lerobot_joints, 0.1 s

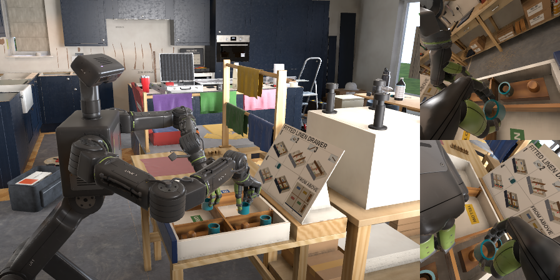R joints 77 44 -75 94 83 -58 -4, 542 -134 135, 0 0 -100, 63 78 1, 35, tips 15 21 124, 23 70 126, 6 71 126, -10 43 56, -22 42 51. L joints 90 18 -95 109 61 -58 50, 417 -86 133, 0 0 -100, -64 77 0, 34, tips 15 -22 124, 24 -70 125, 6 -72 126, -10 -43 56, -22 -42 51. Torso joints 375. Base. Camera 278 -1292 717, 12 95 -28, 99 -12 0
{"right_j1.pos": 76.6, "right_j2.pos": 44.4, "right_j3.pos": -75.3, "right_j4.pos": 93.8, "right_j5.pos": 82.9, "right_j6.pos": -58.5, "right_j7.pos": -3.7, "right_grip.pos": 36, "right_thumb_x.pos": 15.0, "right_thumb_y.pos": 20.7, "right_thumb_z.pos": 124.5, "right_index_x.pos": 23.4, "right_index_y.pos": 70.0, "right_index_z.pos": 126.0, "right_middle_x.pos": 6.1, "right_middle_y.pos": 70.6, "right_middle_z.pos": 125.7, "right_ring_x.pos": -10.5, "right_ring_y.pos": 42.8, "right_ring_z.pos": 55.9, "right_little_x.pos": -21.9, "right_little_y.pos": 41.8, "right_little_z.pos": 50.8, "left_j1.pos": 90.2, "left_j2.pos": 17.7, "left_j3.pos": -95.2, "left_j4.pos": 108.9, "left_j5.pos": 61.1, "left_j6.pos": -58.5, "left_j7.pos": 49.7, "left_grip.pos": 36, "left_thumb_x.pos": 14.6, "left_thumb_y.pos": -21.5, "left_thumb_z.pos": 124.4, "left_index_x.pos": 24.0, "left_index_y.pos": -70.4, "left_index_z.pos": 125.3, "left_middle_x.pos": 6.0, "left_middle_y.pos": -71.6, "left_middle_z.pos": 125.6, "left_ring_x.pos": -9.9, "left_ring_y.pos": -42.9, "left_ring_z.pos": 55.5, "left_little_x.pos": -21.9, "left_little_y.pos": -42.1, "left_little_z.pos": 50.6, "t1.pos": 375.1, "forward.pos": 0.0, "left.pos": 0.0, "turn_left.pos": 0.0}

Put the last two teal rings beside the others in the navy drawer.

{"right_j1.pos": 76.2, "right_j2.pos": 43.3, "right_j3.pos": -74.3, "right_j4.pos": 90.3, "right_j5.pos": 87.8, "right_j6.pos": -59.6, "right_j7.pos": -12.9, "right_grip.pos": 21, "right_thumb_x.pos": 16.0, "right_thumb_y.pos": 36.1, "right_thumb_z.pos": 121.4, "right_index_x.pos": 22.5, "right_index_y.pos": 62.6, "right_index_z.pos": 124.1, "right_middle_x.pos": 6.0, "right_middle_y.pos": 62.7, "right_middle_z.pos": 123.5, "right_ring_x.pos": -10.6, "right_ring_y.pos": 42.4, "right_ring_z.pos": 56.0, "right_little_x.pos": -21.4, "right_little_y.pos": 41.8, "right_little_z.pos": 50.7, "left_j1.pos": 89.7, "left_j2.pos": 12.3, "left_j3.pos": -94.7, "left_j4.pos": 107.7, "left_j5.pos": 60.7, "left_j6.pos": -59.3, "left_j7.pos": 50.1, "left_grip.pos": 21, "left_thumb_x.pos": 15.5, "left_thumb_y.pos": -36.2, "left_thumb_z.pos": 121.3, "left_index_x.pos": 22.5, "left_index_y.pos": -63.6, "left_index_z.pos": 123.4, "left_middle_x.pos": 5.7, "left_middle_y.pos": -63.6, "left_middle_z.pos": 123.4, "left_ring_x.pos": -10.1, "left_ring_y.pos": -42.7, "left_ring_z.pos": 55.7, "left_little_x.pos": -21.4, "left_little_y.pos": -41.7, "left_little_z.pos": 51.0, "t1.pos": 375.1, "forward.pos": 0.0, "left.pos": 0.1, "turn_left.pos": 0.0}
